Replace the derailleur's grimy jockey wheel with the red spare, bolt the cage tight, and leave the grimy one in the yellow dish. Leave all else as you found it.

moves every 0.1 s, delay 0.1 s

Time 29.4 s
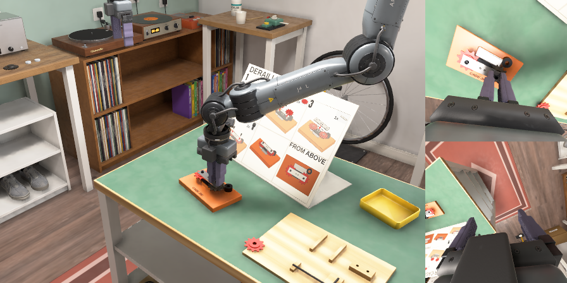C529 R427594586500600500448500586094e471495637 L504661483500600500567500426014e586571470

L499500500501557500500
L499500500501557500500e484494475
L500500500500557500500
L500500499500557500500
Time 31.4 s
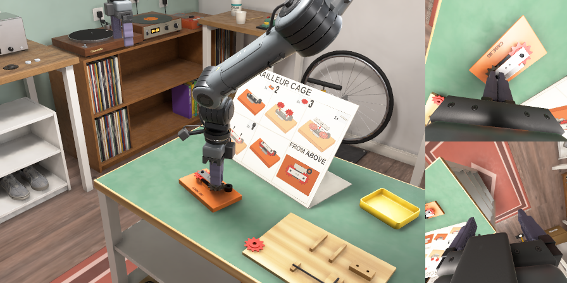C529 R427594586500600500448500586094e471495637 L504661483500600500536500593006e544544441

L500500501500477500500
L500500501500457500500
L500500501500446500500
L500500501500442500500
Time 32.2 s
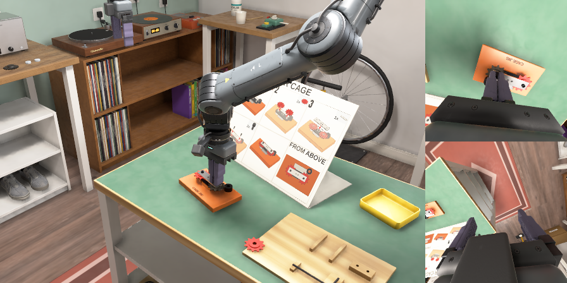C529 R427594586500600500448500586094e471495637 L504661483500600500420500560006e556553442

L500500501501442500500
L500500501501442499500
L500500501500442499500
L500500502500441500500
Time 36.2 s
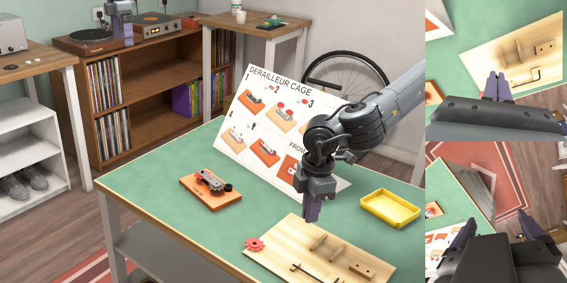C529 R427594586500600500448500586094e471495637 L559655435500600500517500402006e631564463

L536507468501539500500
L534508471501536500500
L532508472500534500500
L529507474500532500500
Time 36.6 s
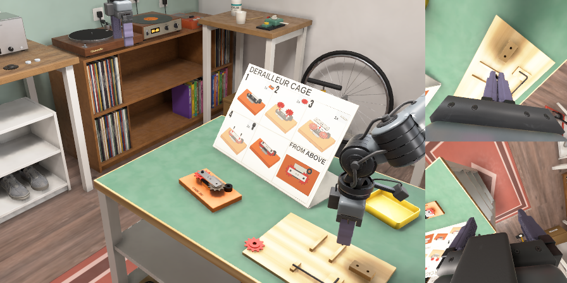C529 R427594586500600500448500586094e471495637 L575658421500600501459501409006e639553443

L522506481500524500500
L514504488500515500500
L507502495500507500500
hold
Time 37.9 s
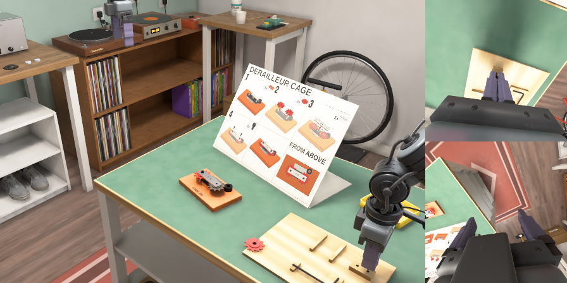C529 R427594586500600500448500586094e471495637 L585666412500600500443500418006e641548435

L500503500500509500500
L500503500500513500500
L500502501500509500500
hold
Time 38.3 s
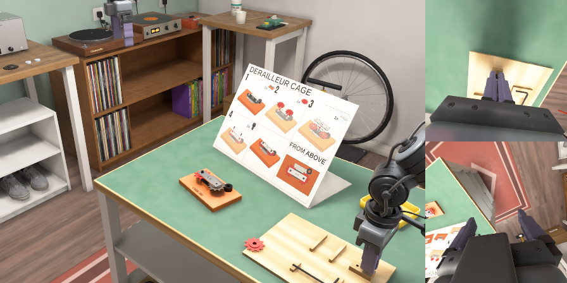C529 R427594586500600500448500586094e471495637 L585667412500600500432500427006e639548434

hold
L500503500
L500506500
L500505500
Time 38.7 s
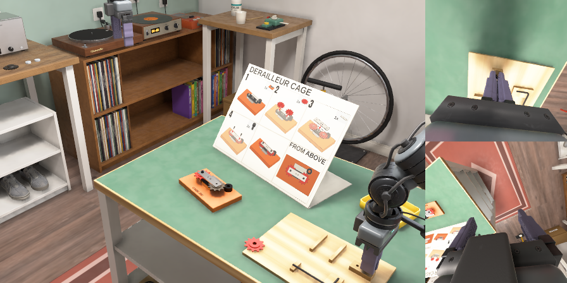C529 R427594586500600500448500586094e471495637 L585668411500600500432500427006e639548434

hold
hold
L500500500500500500510
hold
hold
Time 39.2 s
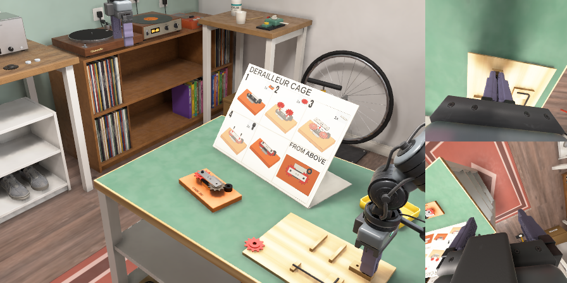C529 R427594586500600500448500586094e471495637 L585669411500600500432500427006e639548434

hold
hold
hold
L500496500
L499491501500502500500
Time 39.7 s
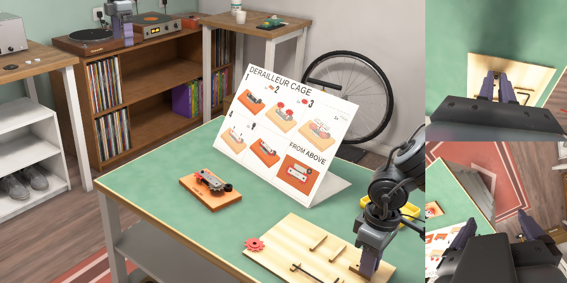C529 R427594586500600500448500586094e471495637 L585669412500600500432500427016e639548434

L493487506500507500500
L485484513500513500500
L474485524500523500500
L466487533500531500500
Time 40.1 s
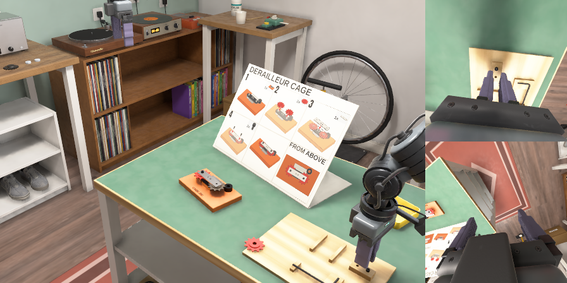C529 R427594586500600500448500586094e471495637 L582663414500600500424500435016e640546432

L460489537500535500500
L460490538500536500500e478512499
L459491538501537500500
L459493539501537500500
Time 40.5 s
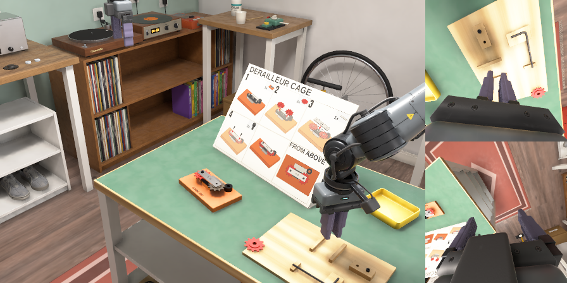C529 R427594586500600500448500586094e471495637 L565658430500600500402500481016e633549430

L458493538500537500500
L459493539500537500500
L459494538500536500500
L460496538500536500500
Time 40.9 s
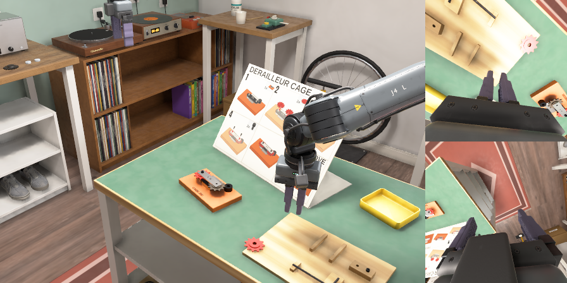C529 R427594586500600500448500586094e471495637 L547655447500600500408500538016e618556430

L460497538500536500500
L459497538500537500500e453511513
L459498538501536500500
L460499538501535500500
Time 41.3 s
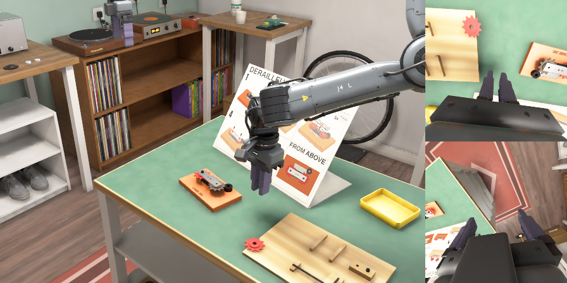C529 R427594586500600500448500586094e471495637 L529653464500600500443500582016e597561434

L462499535500534500500
L465500533500532500500
L467501532500530500500
L468501531500529500500
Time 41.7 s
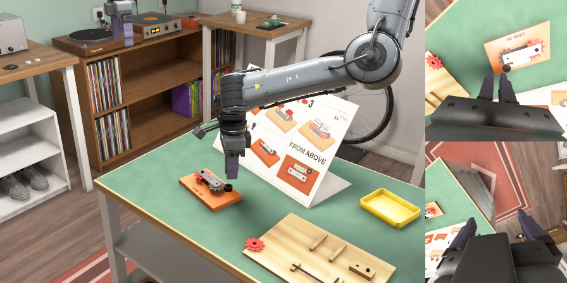C529 R427594586500600500448500586094e471495637 L512653480500600500493500600016e575561441

L468501530500528500500
L471502527500526500500
L478501520501520500500
L486500512501513501500
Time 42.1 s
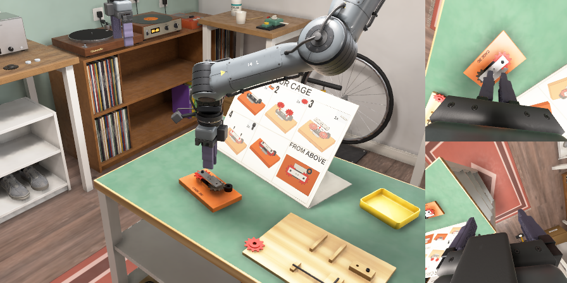C529 R427594586500600500448500586094e471495637 L498654494500600500536500593016e555557452

L494500505500506501500
hold
hold
L500500500
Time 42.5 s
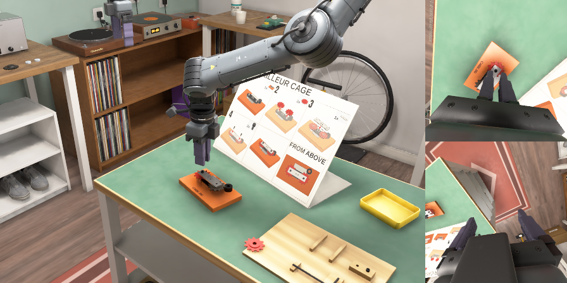C529 R427594586500600500448500586094e471495637 L494654497500600500547500588016e551555455

L500501500
L500504500
L500507500
L500511500
L500514500
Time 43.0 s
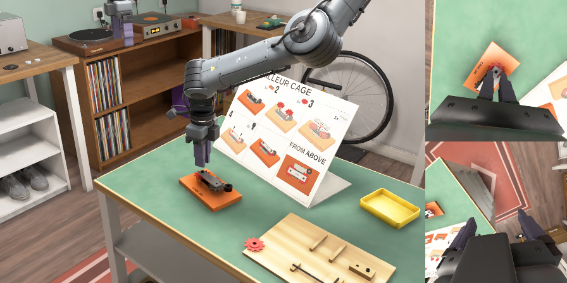C529 R427594586500600500448500586094e471495637 L494656497500600500546500589016e550555456

L500513500
L500510500
L500506500
L500503500
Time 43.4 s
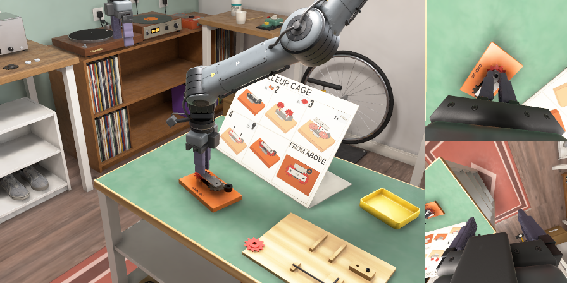C529 R427594586500600500448500586094e471495637 L494661497500600500546500589016e550555458

L500501500
hold
L500500500500500500484
hold
hold
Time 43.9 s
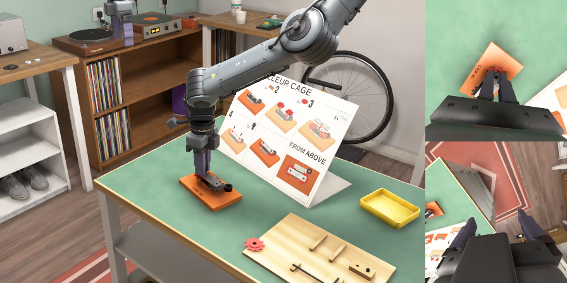C529 R427594586500600500448500586094e471495637 L494662497500600500547500588016e550555459

hold
hold
hold
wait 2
L500500500500485500500
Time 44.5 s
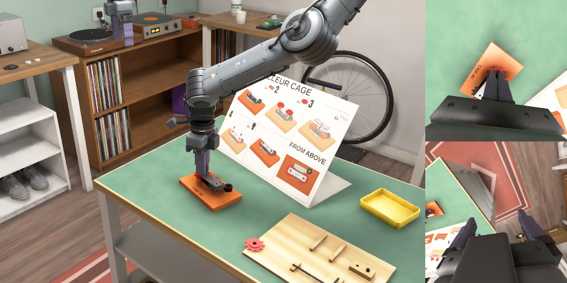C529 R427594586500600500448500586094e471495637 L494662497500600500547500589006e550555459

L500500500500469500500e513509505
L500500501500456500500
L500500501500447500500
L500500501501444500500
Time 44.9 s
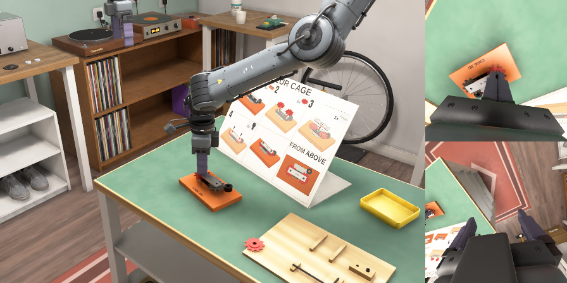C529 R427594586500600500448500586094e471495637 L494662497500600500495500600006e554558461

L500500501501442500500
L500500501500442500500e523514516
L500500501500442500500
L500500501501442500500
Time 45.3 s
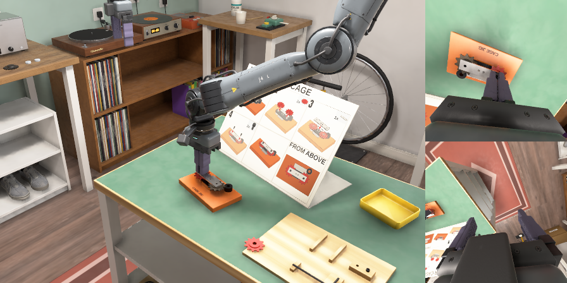C529 R427594586500600500448500586094e471495637 L494662497500600500419500559006e564564466

L500500501501442500500
L500500501500442500500
L500500501500442500500
L500500501501442500500
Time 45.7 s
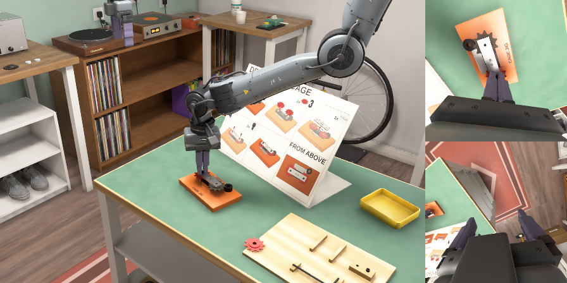C529 R427594586500600500448500586094e471495637 L494662497500600499403500474006e571568473

L500500501501442500500
L500500501501442500500e503500517
L500500501500442500500e501499509
L500500501500443500500e500500504
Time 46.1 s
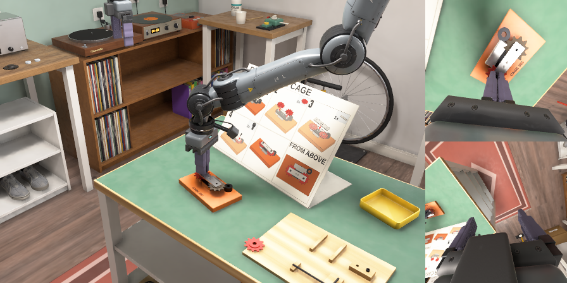C529 R427594586500600500448500586094e471495637 L494662497500600500460500408006e574568482

L500500501500443500500e500500501
L500500501501442500500e500500499
L500500501501442500500e500500499
L500500501500442500500e500500501
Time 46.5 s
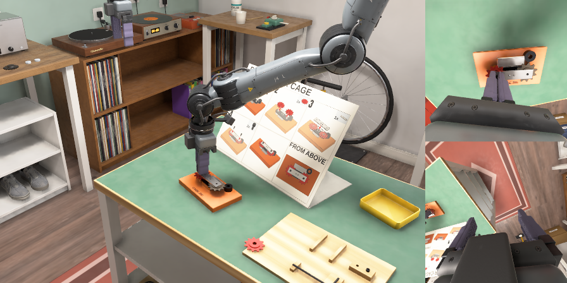C529 R427594586500600500448500586094e471495637 L494662497500600500546500411006e574568482

L500500501500443500500e500500501
L500500501500442500500e500500500
L500500501500442500500e500500499
L500500501500442500500e500500501
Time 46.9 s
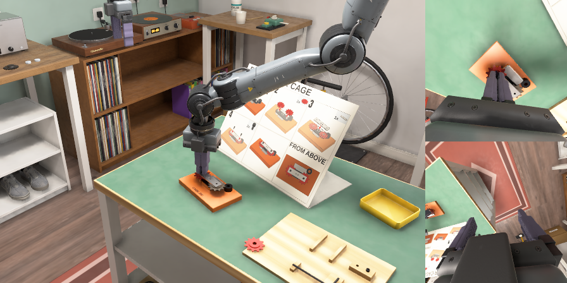C529 R427594586500600500448500586094e471495637 L494662497500600500598500481006e574568482

L500500501500444500510e500500501
L500500501500453500508e501500500
L500500501501467500500e500500499
L500500501501494500500
